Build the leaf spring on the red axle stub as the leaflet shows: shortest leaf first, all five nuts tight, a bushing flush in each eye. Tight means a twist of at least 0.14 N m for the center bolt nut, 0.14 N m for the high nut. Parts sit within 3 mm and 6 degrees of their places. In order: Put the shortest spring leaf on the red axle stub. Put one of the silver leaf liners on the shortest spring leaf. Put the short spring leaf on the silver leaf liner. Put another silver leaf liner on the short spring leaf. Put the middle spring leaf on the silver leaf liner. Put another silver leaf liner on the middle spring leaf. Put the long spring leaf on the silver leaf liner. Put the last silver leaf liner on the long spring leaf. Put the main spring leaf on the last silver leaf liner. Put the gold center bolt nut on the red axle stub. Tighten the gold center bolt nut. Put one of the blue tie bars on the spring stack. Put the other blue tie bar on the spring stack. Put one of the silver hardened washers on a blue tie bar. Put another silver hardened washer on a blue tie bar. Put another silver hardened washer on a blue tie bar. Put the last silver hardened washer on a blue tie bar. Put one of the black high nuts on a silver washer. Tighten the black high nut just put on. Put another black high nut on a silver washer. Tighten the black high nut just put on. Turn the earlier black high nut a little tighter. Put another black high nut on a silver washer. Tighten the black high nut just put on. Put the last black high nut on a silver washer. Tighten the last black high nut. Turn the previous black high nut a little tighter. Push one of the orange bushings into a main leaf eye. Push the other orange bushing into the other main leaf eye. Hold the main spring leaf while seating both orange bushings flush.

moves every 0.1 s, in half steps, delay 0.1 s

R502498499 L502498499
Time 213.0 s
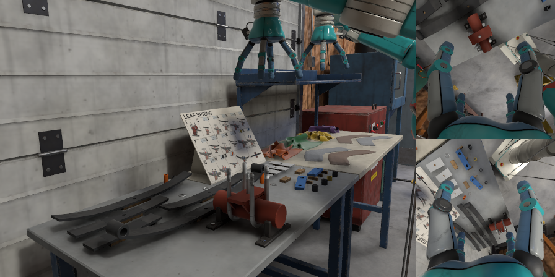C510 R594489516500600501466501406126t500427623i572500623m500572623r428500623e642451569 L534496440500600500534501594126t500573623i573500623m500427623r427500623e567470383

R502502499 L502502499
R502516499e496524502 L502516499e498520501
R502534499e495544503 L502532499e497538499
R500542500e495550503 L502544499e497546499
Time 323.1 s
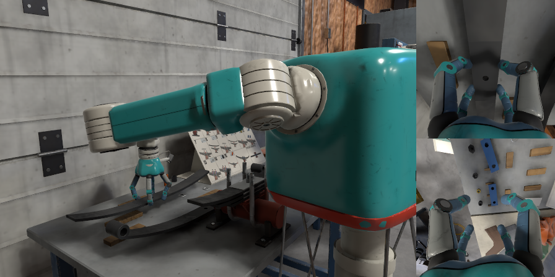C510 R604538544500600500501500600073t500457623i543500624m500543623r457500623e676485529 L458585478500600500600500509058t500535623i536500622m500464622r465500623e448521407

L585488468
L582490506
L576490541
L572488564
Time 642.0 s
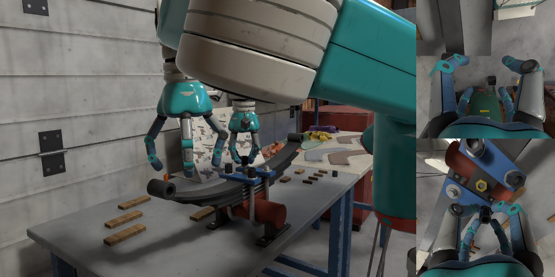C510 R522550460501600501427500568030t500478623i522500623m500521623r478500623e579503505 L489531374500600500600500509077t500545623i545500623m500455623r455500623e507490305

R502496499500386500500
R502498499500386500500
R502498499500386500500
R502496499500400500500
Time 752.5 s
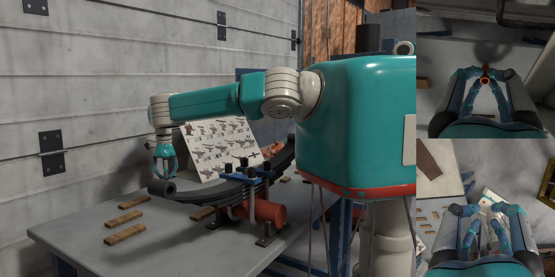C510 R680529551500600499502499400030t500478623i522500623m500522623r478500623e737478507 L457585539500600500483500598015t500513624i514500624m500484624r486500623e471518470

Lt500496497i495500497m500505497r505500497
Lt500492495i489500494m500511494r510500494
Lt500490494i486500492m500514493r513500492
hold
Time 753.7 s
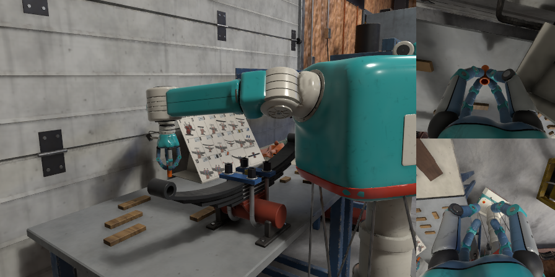C510 R680529551500600499502499400030t500478623i522500623m500522623r478500623e737478507 L462573538500600500472500596013t500511623i513500623m500485623r487500623e469513467

L558392485500462498500
L560392485500462498500
L560394485498462500500
L558394483498462500500
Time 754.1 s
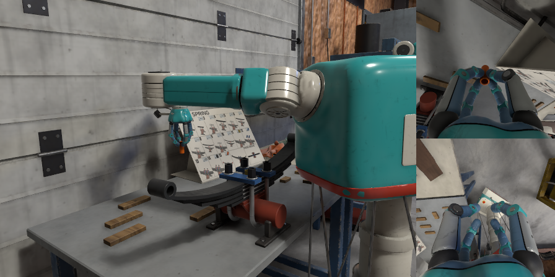C510 R680529551500600499502499400030t500478623i522500623m500522623r478500623e737478507 L475550535500600500446499584013t500511623i513500623m500485623r487500623e467503463

L554398484498464500500
L546414487498470498500
L539430490500476498500
L527452491500484500500
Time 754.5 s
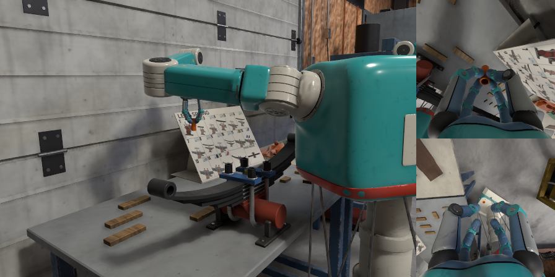C510 R680529551500600499502499400030t500478623i522500623m500522623r478500623e737478507 L486531532500600500427500568013t500511623i513500623m500485623r487500623e468495464

L515470494500490500500
L506484497
hold
hold
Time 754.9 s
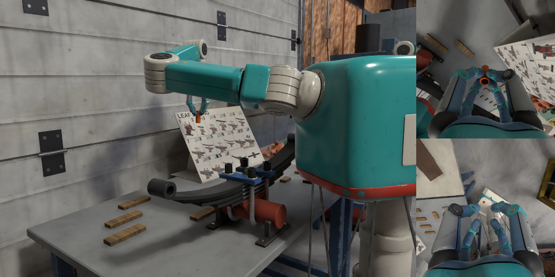C510 R680529551500600499502499400030t500478623i522500623m500522623r478500623e738478507 L489525531500600500422500563013t500511623i513500623m500485623r487500623e469492465

Li488499493m500514493r512499493
Li488499493r512499493
Li488499494r512499493
L498498498i488499494r512499494
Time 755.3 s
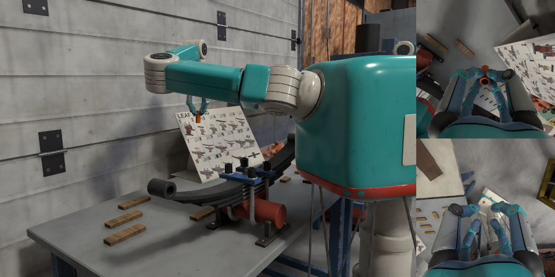C510 R680529551500600499502499400030t500478623i522500623m500522623r478500623e738478507 L489525531500600500422500563013t500511623i513500622m500485623r487500622e469492465

Li488499494r512499494
Li488499494r512499494
Li488499494r512499494
Li488498494r512498494
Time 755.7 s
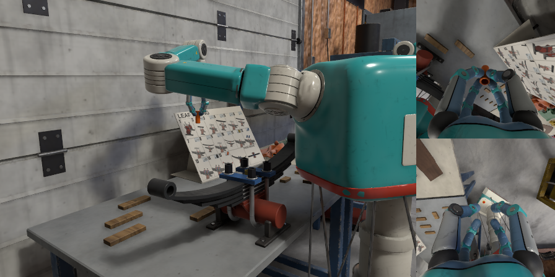C510 R680529551500600499502499400030t500478623i522500623m500522623r478500623e738478507 L489526531500600500422500563013t500511623i513500622m500485623r487500622e469492465

Li488498494r512498494 B498500503
Li488498494r512498494 B494500510
Li488498494r512498494 B488500522
Li488498494r512498494 B481500533
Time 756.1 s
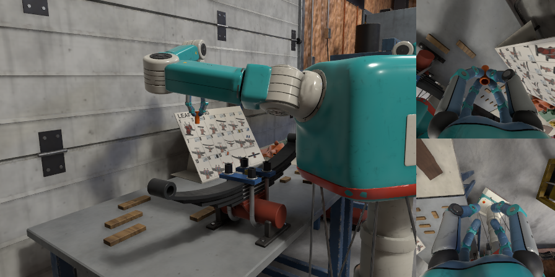C510 R679529551500600499504499400030t500478623i522500623m500522623r478500623e737478507 L488526528500600500421500562013t500511623i513500622m500485623r487500622e469492462

R499496494 L501496492i488498494r512498494 B475501543
L501496494i488498494r512498494 B469501553
R500498500 Li488498494r512498494 B464502565
R498496500 L499496498i488498494r512498494 B460503575
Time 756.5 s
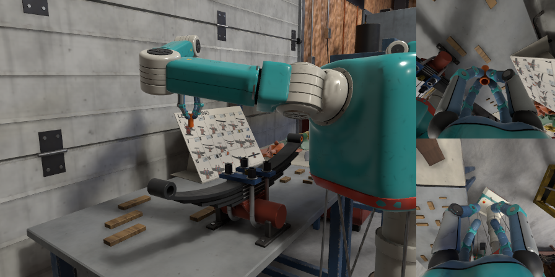C510 R670529546500600499516499401030t500478623i522500623m500522623r478500623e734478510 L484526501500600500415500552013t500511623i513500622m500485623r487500622e472492437

L501496496i488498494r512498494 B457503586
L499496497500498500500i488498494r512498494 B455503598
R498498499 Li488498494r512498494 B454504604
L500498500i488498494r512498494 B452505606
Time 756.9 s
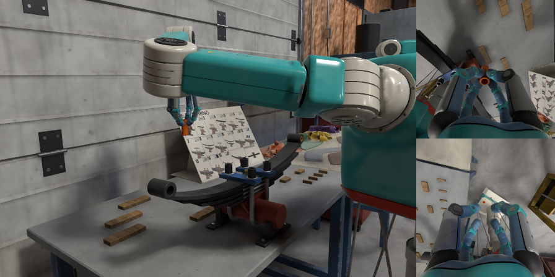C510 R654529537500600499536499407030t500478623i522500623m500522623r478500623e724478515 L482525452500600500405500532013t500511623i513500622m500485623r487500622e486492384

Li488498494r512498494 B452506605
Li488498494r512498494 B453508603
Li488498494r512498494 B455510599
Li488498494r512498494 B458511593
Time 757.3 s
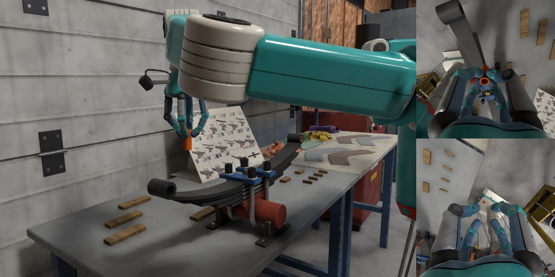C510 R641529528500600499554499416030t500478623i522500623m500522623r478500623e714478520 L488525412500600500401500513013t500511623i513500622m500485623r487500622e502492350

Li488498494r512498494 B463513585
R501498501 Li488498494r512498494 B468515577
Li488498494r512498494 B474516569
Li488498494r512498494 B481517558
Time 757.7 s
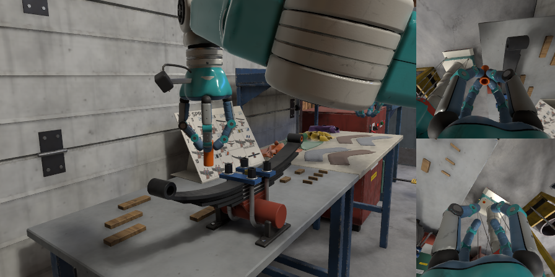C510 R632529518500600500566499425030t500478623i522500623m500522623r478500623e705478522 L499525380500600500400500497013t500511623i513500622m500485623r487500622e524492319

L500498503i488498494r512498494 B488518546
R501498501 Li488498494r512498494
L498498501i488498494r512498494
L497498503500502500500i488498494r512498494
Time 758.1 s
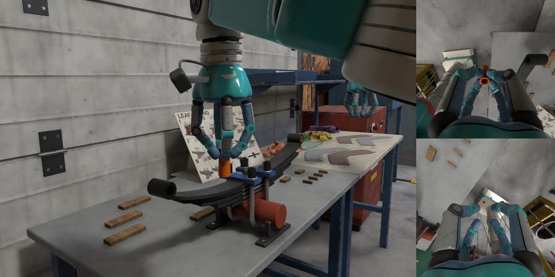C510 R624529515500600500572499431030t500478623i522500623m500522623r478500623e697478524 L503525365500600500401500489013t500511623i513500622m500485623r487500622e536492305

R506496501 L502494503i488498494r512498494
Li488498494r512498494
Li488498494r512498494
Li488498494r512498494
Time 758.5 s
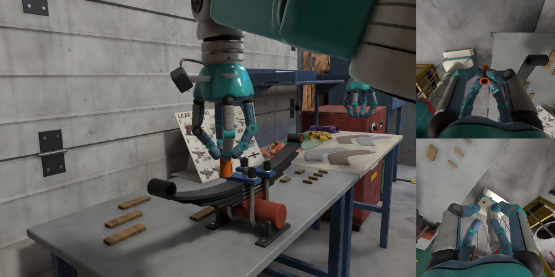C510 R624529514500600500573500431030t500478623i522500623m500522623r478500623e696478524 L504525365500600500401500489013t500511623i513500622m500485623r487500622e537492304

Li488498494r512498494
Li488498494r512498494
Li488498494r512498494
L500500500502500503500i488498494r512498494 B500500500
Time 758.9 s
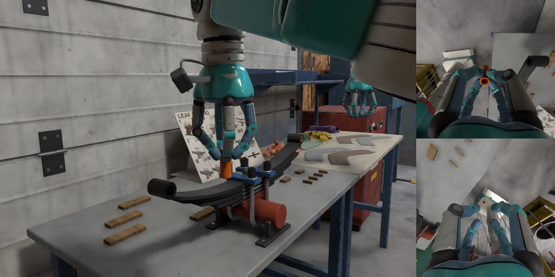C510 R624529514500600500573499432030t500478623i522500623m500522623r478500623e696478525 L504525364500600500401500489013t500511623i513500622m500485623r487500622e537492304

L497506502511504514500i488498494m501515493r512498494
L496512501522506528500i488498494r512498494
R504496499 L490524510533510543500t500493496i488498494m501514493r512498494
R503498500 L482532516541514557500i488498494m501514493r512498494
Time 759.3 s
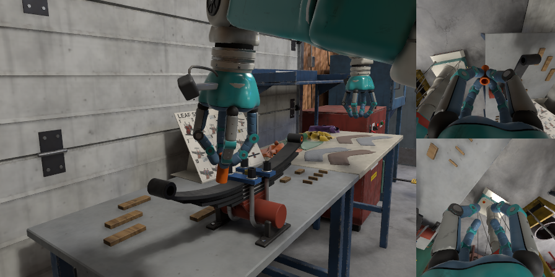C510 R624529514500600500573499432030t500478623i522500623m500522623r478500623e695478525 L503528365484598512401486491012t500511623i513500622m500486623r487500622e541493298

R504498499 L484532515542514564500i488498494m501514493r512498494
L487532513542512564500i488498494m501514492r512498494
L490528510536510556500i488498494m501514492r512498494
L492524509528508546500i488498494r512498494
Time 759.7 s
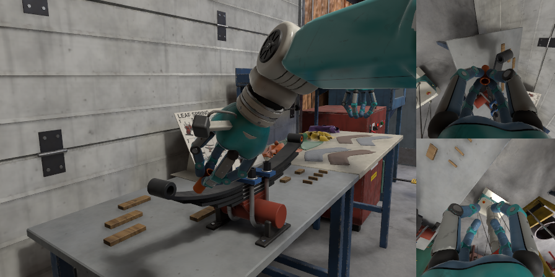C510 R624529514500600499573499432030t500478623i522500623m500522623r478500623e696478525 L498536370447573542417445490012t500511623i513500623m500486622r487500622e552494281

R500496500 L493522508525506542500i487498494m501513493r512498494
R499496498 L495518504519504534500t500492496i487498494m501513493r512498494e509538485
L497512502515504526500i487498493m501513493r512498494e506546488
R499496498 L495510504513502523500i487498493m501513493r512498494e506562488
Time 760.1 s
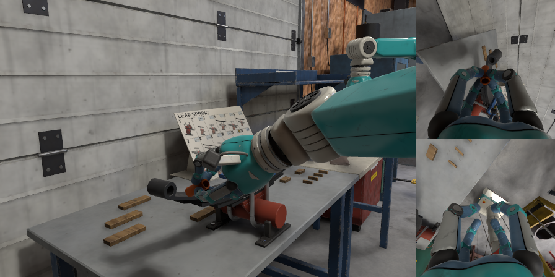C510 R624529514500600499573499432030t500478623i522500623m500522623r478500623e696478525 L496540372432548555435426483012t500512623i513500623m500486622r487500622e556498276

Re498506501 L497510510513504523500i487498493m501513493r512498494e510604490
L496510508513502523500i487498493m501513493r512498494e528666493
L492508499513500523500i487498493m501513493r512498494e549696507
L492512496511500524500i488498493m501513493r512498494e567700534
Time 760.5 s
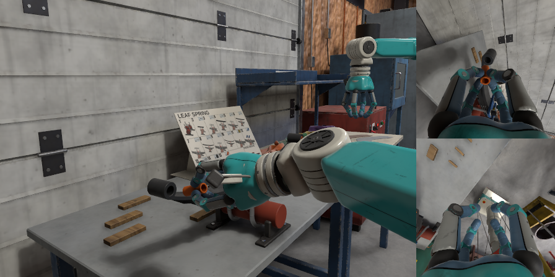C510 R624529514500600499573499432030t500478623i522500623m500522623r478500623e696478525 L495542374427530561447418477012t500512623i513500623m500486622r487500623e559521274

L493514501511500524500i488498494r512498494e576682558
L492514503514498525500i488498494r512498494e573646567
L495514504514498525500i488498494r512498494e564610566
L496510505510500520500i488498494r512498494e549572553
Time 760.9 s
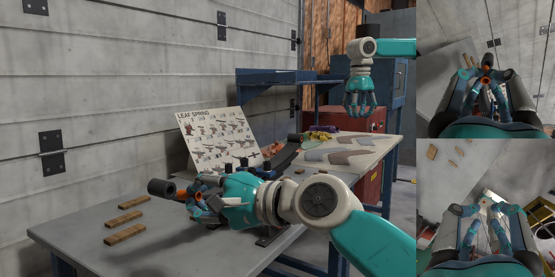C510 R624529514500600499573499432030t500478623i522500623m500522623r478500623e696478525 L493545374423510563463413469012t500512623i513500623m500486622r487500623e574559284

L498506504508500517500i488498494r512498494e532542538
Li488498494m501513494r512498494
Li488498494m501513494r512498494
Li488498494r512498494
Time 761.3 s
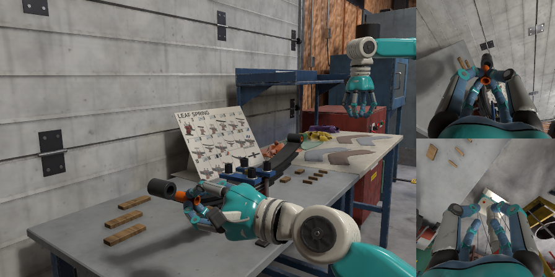C510 R624529514500600499573499432030t500478623i522500623m500522623r478500623e696478525 L492547375422500563471411465012t500512623i513500623m500486623r487500623e581570292

Li488498494m501513493r512498494
Li488498494m501513493r513498494
Li488498494m501513493r513498494
Li488498494m501513493r513498493
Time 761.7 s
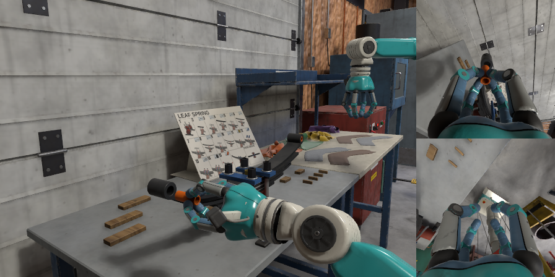C510 R624529514500600499573499432030t500478623i522500623m500522623r478500623e696478525 L492547375422500563471411465012t500512623i513500623m500486623r487500623e581570292

L500496500i488498494m501513493r513498493
Li488498494r513498493
Li488498493r513498493
Li488498493r513498493
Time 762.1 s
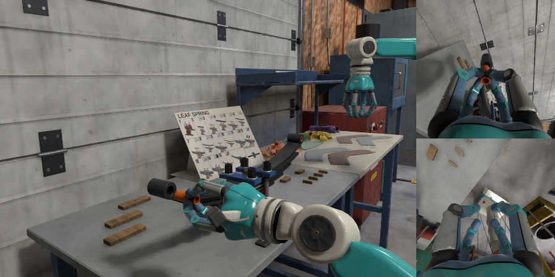C510 R624529514500600499573499432030t500478623i522500623m500522623r478500623e696478525 L492547375422500563471411465012t500512623i513500623m500486622r487500623e581570292

Li488498494r513498493
L500496503i488498494r513498493
L495494509i488498494r513498493e496510518
L488492517501500502500i488498494r513498493e492512529
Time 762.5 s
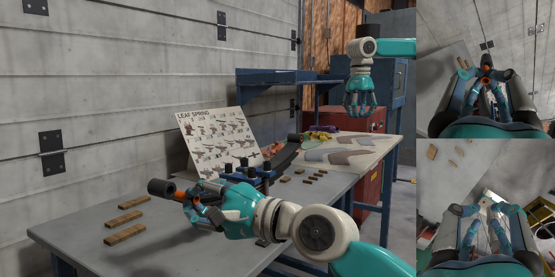C510 R624529514500600500573499432030t500478623i522500623m500522623r478500623e696478525 L492546376422500563471411465012t500512623i513500622m500486622r487500623e581570293

L487494515i488498494r513498493e491510525
L491496507i488498494r513498493e494506518
L496496501i488498494r513498493
Li488498494r513498493
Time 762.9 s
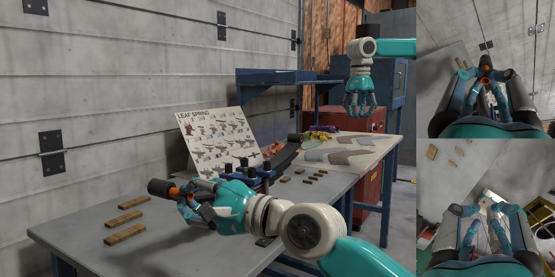C510 R624529514500600499573499432030t500478623i522500623m500522623r478500623e696478525 L489546378422499563472411464012t500512623i513500622m500486622r487500623e580572298

Li488498494r513498493
Li488498494r513498493
Li488498494r513498493
L500496503i488498494r513498493
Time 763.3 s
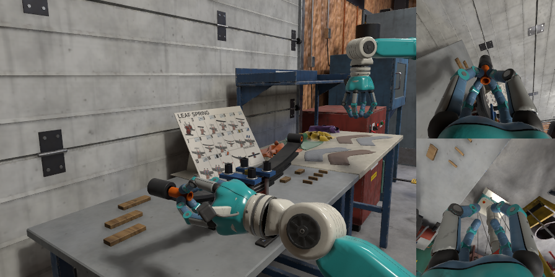C510 R624529514500600499573499432030t500478623i522500623m500522623r478500623e696478525 L489546378422499563472411464012t500512623i513500622m500486622r487500623e579572298

L498496504i488498494r513498493e500506513
L498498504i488498494r513498493e502510516
L498498504i488498494r513498493e502508516
L498496504i488498494r513498493e501506514
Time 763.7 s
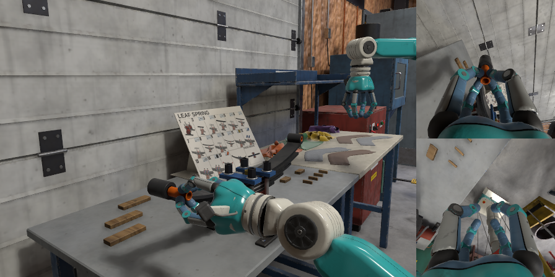C510 R624529514500600499573499432030t500478623i522500623m500522623r478500623e696478525 L488546379422499563472411464012t500512623i513500622m500486622r487500623e580574301

L498496504i488498494r513498493e501506514
L497498505i488498494r513498493e501506514
L494496505i488498494m501512494r513498493e498506514
L494496505i488499494m501512494r513499493e497506515
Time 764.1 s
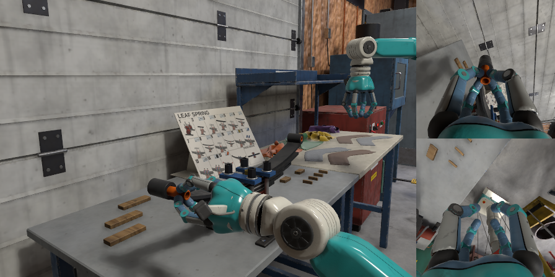C510 R624529514500600500573499432030t500478623i522500623m500522623r478500623e696478525 L488546380422499563472411464012t500512623i513500622m500486622r487500623e580575303

L492496506i488499494r513499493e497506515
L492496506i488499494r513499493e497504515
L492498506i488499494r513499493e498504517
L494498505i488499494r513499493e498504517
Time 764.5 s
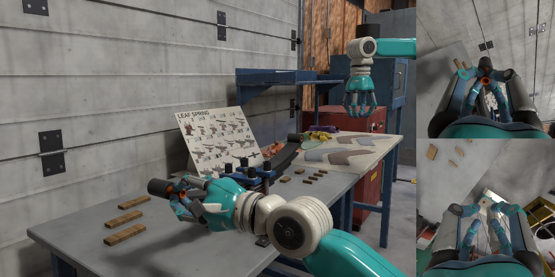C510 R624529514500600500573499432030t500478623i522500623m500522623r478500623e696478525 L486546382422499563472411464012t500512623i513500622m500486623r487500623e579576307

L495496506i488499494r513499493e498504517
L493496508i488499494r513499493e496504518
L492498506i488499494m501512494r513499493e498504517
Li488499494m501512494r513499493
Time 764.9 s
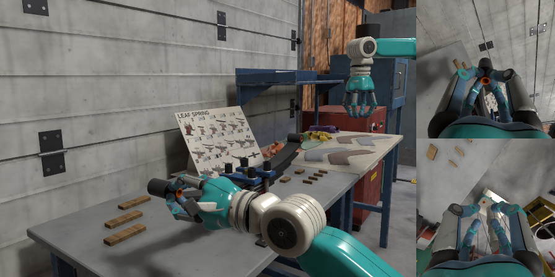C510 R624529514500600500573499432030t500478623i522500623m500522623r478500623e696478525 L484546383422499563472411464012t500512623i513500622m500486622r487500623e578577311

hold
hold
Lt500494497i492499496m500509496r510499495
Lt500498499i497500499m500503499r503500499
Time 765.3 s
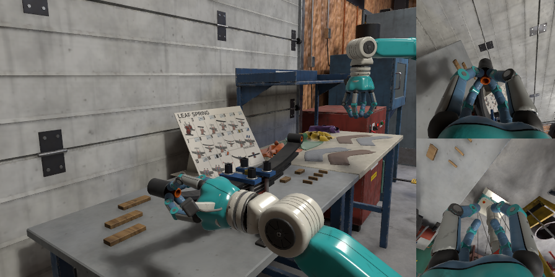C510 R624529514500600500573499432030t500478623i522500623m500522623r478500623e696478525 L484546383422499563472411464012t500512623i513500623m500486623r487500623e578577311

Lt500501500i501500500m500499500r499500500
Lt500502500i502500500m500498500r498500500
L501496502t500503500i503500500m500497500r497500500
Lt500503500i504500500m500496500r497500500
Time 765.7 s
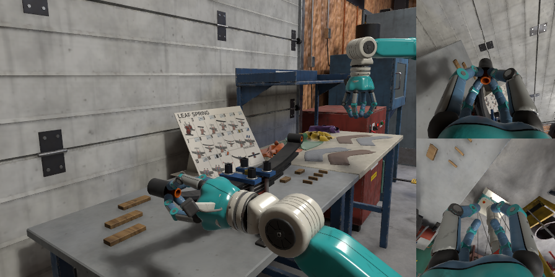C510 R624529514500600499573499432030t500478623i522500623m500522623r478500623e696478525 L484546383422499563472411464017t500514623i515500623m500484623r485500623e578577312

Lt500503500i503500500m500498500
Lt500503500r498500500
hold
Li501500500r499500500
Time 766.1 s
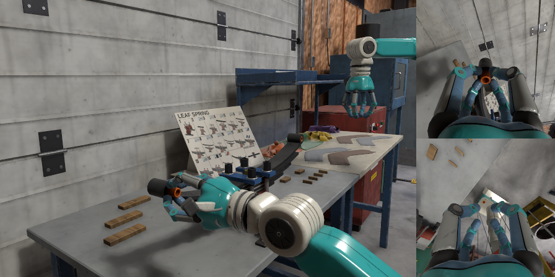C510 R624529514500600499573499432030t500478623i522500623m500522623r478500623e696478525 L484546383422499563472411464023t500518623i518500623m500482623r482500623e578577312

L503496498r499500500
L511496489
L519496482m500499500
L519496485
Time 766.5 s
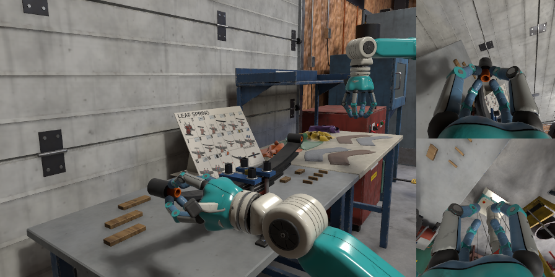C510 R624529514500600499573499432030t500478623i522500623m500522623r478500623e696478525 L485546382422499563472411464023t500518623i518500623m500482623r482500623e579577311

L513496490
L506496495
hold
hold
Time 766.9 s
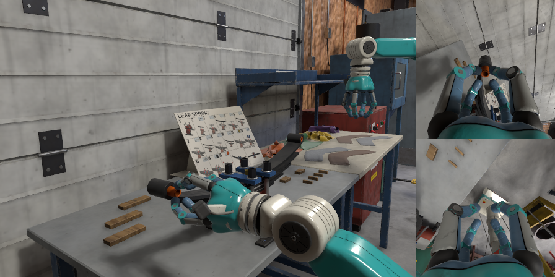C510 R624529514500600499573499432030t500478623i522500623m500522623r478500623e696478525 L487546380422499563472411464024t500518623i518500623m500481623r481500623e582578309

Lt500499500r501500500
Lt500495500i496500500m500505500r505500500
L500498500
Lt500495500i496500500m500505500r505500500
